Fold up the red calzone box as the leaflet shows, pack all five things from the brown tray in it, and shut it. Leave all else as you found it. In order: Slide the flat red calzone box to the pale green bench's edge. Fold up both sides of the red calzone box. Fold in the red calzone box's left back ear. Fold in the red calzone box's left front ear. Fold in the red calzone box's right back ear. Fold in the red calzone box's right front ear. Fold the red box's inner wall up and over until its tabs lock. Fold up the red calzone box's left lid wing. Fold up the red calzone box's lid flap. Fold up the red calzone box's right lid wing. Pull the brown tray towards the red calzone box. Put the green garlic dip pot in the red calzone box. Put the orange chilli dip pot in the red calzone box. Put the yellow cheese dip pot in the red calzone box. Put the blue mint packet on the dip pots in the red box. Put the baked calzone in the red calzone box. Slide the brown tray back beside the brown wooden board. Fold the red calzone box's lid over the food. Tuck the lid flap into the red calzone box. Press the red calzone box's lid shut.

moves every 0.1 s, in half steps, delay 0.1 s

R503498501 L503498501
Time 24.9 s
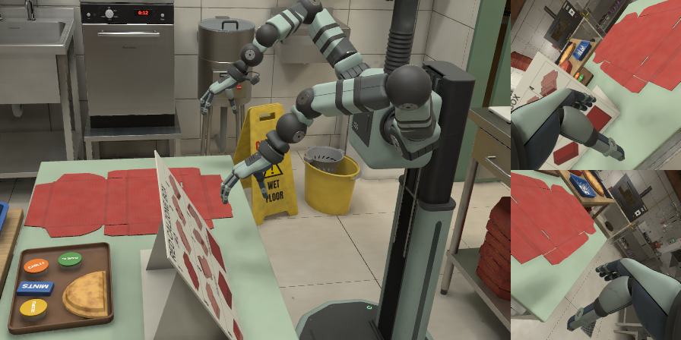C526 R480662685501600500402501482080t513490603i518589604m503590605r489590602e548590738 L501667560500600500598500518081t513510603i518411604m503411605r489410602e582588537

R503494501 L503494501
R503486501e496486498 L503486501e496488500
R502472499e496472498 L502472499e496474500
R502460499e496462498 L502460499e497462502
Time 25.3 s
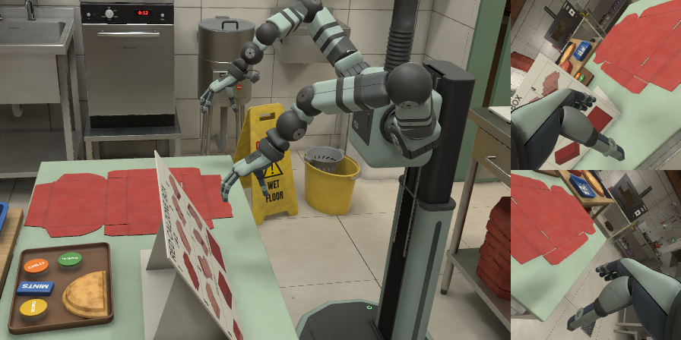C526 R480660686501600500402501482080t513490603i518589604m503590605r489590602e548588738 L501665560500600500598500518081t513510603i518411604m503411605r489410602e582587537

R503450501e501458497 L503450501e499456503
R503446501e501454497 L503446501e499454503
R503450501e499456498 L503452501e498456501
R503456501e496458498 L503456501e497458502
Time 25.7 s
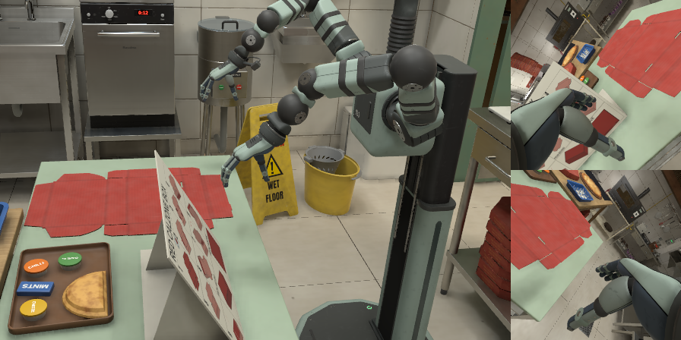C526 R480649685501600500402501482080t513490603i518589604m503590605r489590602e548579738 L501655560500600500598500518081t513510603i518411604m503411605r489410602e583578538

R501458502e496458498 L503458501e496460500
R500458500e496458498 L502458499e496458500
R502458499e496458498 L502460499e496458500
R503456501e499456498 L503454501e497456502
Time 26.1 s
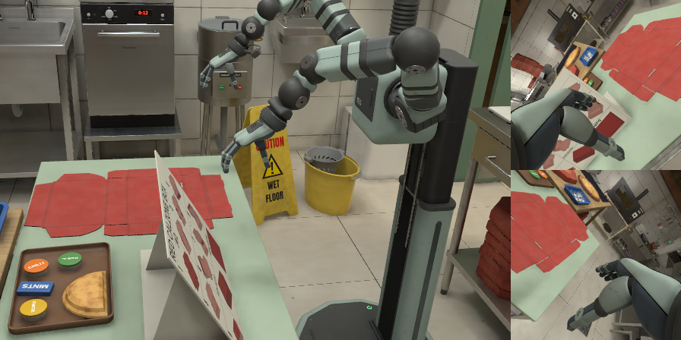C526 R480640685501600500402501482080t513490603i518589604m503590605r489590602e548570738 L501646560500600500598500518081t513510603i518411604m503411605r489410602e583569538

R503454501e499456498 L503454501e498458501
R503454501e499458498 L503456501e497458502
R503458501e496460498 L503458501e496460500
R503460501e496460498 L503458501e496460500
